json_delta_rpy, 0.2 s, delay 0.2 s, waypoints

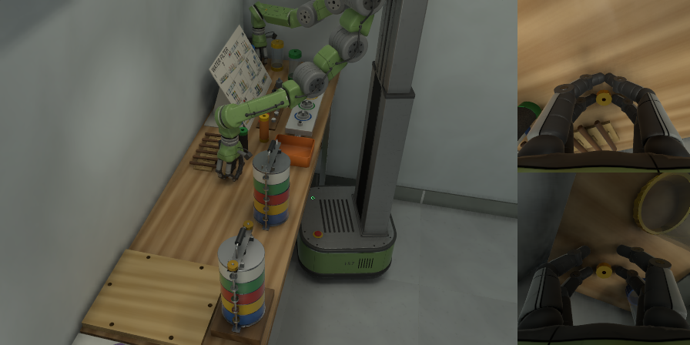R 407 -492 16, 0 0 -100, -29 96 0, 37, tips 19 -26 146, 18 27 146, -18 26 147, -18 -26 147. L 519 379 16, 1 0 -100, 61 79 1, 0, tips 18 7 146, 18 -6 146, -18 -17 146, -18 19 146. Base. Camera 434 1842 1224, -1 -77 -63, -100 1 -1

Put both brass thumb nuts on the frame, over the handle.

{"right": {"position": {"x": -0.2, "y": 0.2, "z": 0.0}, "rotation": {"roll": 0.1, "pitch": 0.1, "yaw": 0.0}, "grip": 0.24, "thumb": {"thumb_x": 0.0, "thumb_y": 3.8, "thumb_z": 0.0}, "index": {"index_x": 0.0, "index_y": -3.9, "index_z": 0.0}, "middle": {"middle_x": 0.0, "middle_y": -5.0, "middle_z": 0.0}, "ring": {"ring_x": 0.0, "ring_y": 5.0, "ring_z": 0.0}}, "left": {"position": {"x": -1.0, "y": 0.1, "z": 0.0}, "rotation": {"roll": 0.2, "pitch": 0.2, "yaw": -0.2}, "thumb": {"thumb_x": 0.0, "thumb_y": -2.7, "thumb_z": -0.9}, "index": {"index_x": 0.0, "index_y": 4.2, "index_z": -2.0}, "middle": {"middle_x": 0.0, "middle_y": 5.3, "middle_z": -1.8}, "ring": {"ring_x": 0.0, "ring_y": -5.3, "ring_z": -1.8}}, "base": {"forward": -0.7, "left": 0.3, "turn_left": 0.0}}
